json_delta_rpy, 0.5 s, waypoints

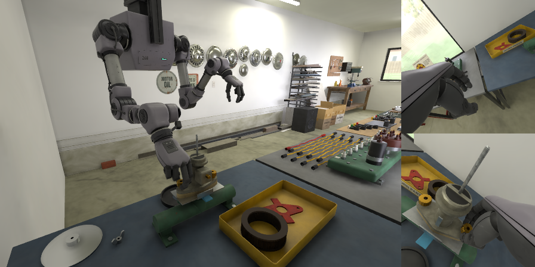R 597 -325 155, 1 6 -100, 98 -18 0, 18, tips 15 29 124, 22 61 125, 5 62 125, -12 43 55, -28 40 51. L 410 271 327, 0 0 -100, -100 0 0, 36, tips 15 -21 125, 23 -72 126, 5 -73 126, -11 -40 66, -27 -38 59. Base. Camera 973 -670 466, -62 72 -30, 76 65 -1

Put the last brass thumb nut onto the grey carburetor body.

{"right": {"position": {"x": -0.1, "y": 0.0, "z": -0.3}, "grip": 0.39, "thumb": {"thumb_x": -0.1, "thumb_y": -10.6, "thumb_z": -0.2}, "index": {"index_x": 1.2, "index_y": 12.4, "index_z": 0.3}, "middle": {"middle_x": 0.0, "middle_y": 12.4, "middle_z": 0.4}, "ring": {"ring_x": 0.0, "ring_y": -1.0, "ring_z": 5.0}, "little": {"little_x": 0.0, "little_y": -1.0, "little_z": 4.0}}, "left": {"position": {"x": -0.1, "y": 0.0, "z": 0.1}, "thumb": {"thumb_x": 0.1, "thumb_y": -0.1, "thumb_z": 0.0}, "index": {"index_x": 0.1, "index_y": 0.0, "index_z": 0.0}, "ring": {"ring_x": -0.1, "ring_y": 0.0, "ring_z": 0.1}, "little": {"little_x": 0.0, "little_y": 0.0, "little_z": -0.2}}, "base": {"forward": 0.0, "left": -0.1, "turn_left": 0.0}}
